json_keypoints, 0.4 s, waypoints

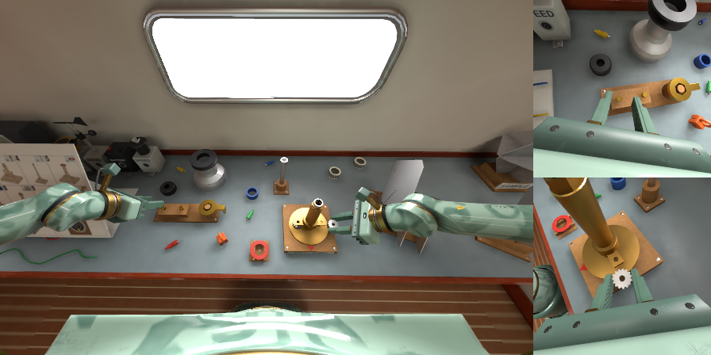R 361 -208 55, 23 58 -78, 93 -37 0, 32. L 417 348 94, 53 -22 -82, -36 -93 2, 35. Base. Head 0 52. Camera 140 0 571, 62 0 -79, 0 -100 0
{"right": {"points": [333.0, -277.3, 148.9, 336.7, -198.5, 54.9, 384.7, -217.3, 55.1]}, "left": {"points": [354.0, 374.1, 192.3, 407.4, 322.1, 94.4, 427.3, 373.2, 93.5]}, "base": [0.0, 0.0, 0.000], "head": [-0.002, 0.907]}

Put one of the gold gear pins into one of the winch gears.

{"right": {"points": [333.3, -264.0, 138.5, 351.6, -190.9, 44.5, 371.4, -199.0, 44.5]}, "left": {"points": [361.4, 371.2, 157.7, 414.8, 319.2, 59.8, 434.7, 370.3, 58.9]}, "base": [0.3, -0.1, 0.001], "head": [0.001, 0.907]}
